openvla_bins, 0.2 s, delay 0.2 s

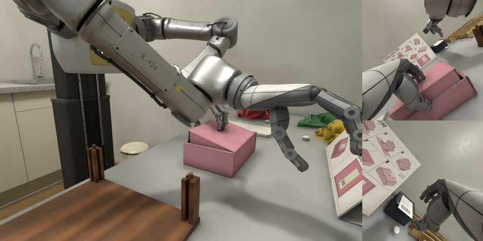R 218 50 312, 35 89 -28, 70 -45 -56, 57, tips 13 14 134, 25 88 135, 7 87 135, -12 88 132. L 93 26 666, 27 96 3, -76 19 62, 60, tips 12 -12 134, 25 -87 136, 6 -89 136, -11 -82 132. Base. Camera 1037, 1 -97 -24

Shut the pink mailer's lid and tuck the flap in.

128 128 128 128 128 128 141 128 128 128 128 128 128 128 128 128 128 128 128 127 128 129 141 123 147 155 128 132 128 128 124 128 128 125 128 128 125 128 128 128 128
